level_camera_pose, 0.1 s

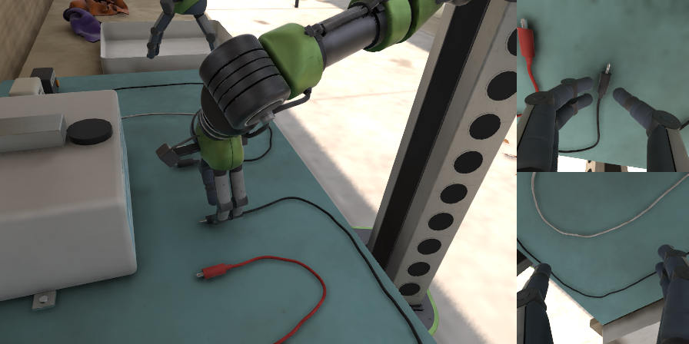R -141 276 805, -3 100 -2, -98 -2 19, 126, tips 0 -75 146, 12 74 147, -12 74 147. L -38 378 437, 0 100 0, -48 0 88, 24, tips 0 21 146, 12 -20 147, -12 -20 147. Base. Camera 412, 3 58 81, 100 -6 0
R465569451497600498402498519126t500500500i500500500m500500500 L491595359500600500452500588024t500500500i500500500m500500500 B500500500

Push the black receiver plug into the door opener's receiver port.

R465569451497600498402497519126 L491598359500600500453500588023t500499499
